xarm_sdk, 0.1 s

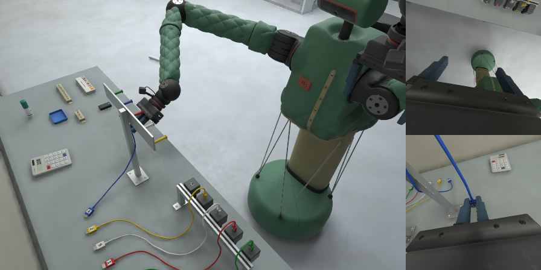R 836 -309 150, 86 1 -50, 2 -100 0, 14. L 540 345 550, 0 0 -100, 0 -100 0, 110. Base. Camera 1101 505 901, -43 -57 -70, -80 59 1
right.set_servo_cartesian([836.1, -308.9, 150.5, -179.9, -59.9, 0.8])
right.set_gripper_position(107)
left.set_servo_cartesian([539.9, 345.1, 550.0, 180.0, 0.1, 0.0])
left.set_gripper_position(850)
base.move(0.0, 0.0, 0.0)

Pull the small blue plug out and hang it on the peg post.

right.set_servo_cartesian([836.2, -308.9, 150.3, -180.1, -59.9, 0.9])
right.set_gripper_position(272)
left.set_servo_cartesian([540.2, 345.2, 549.8, 179.9, 0.1, 0.0])
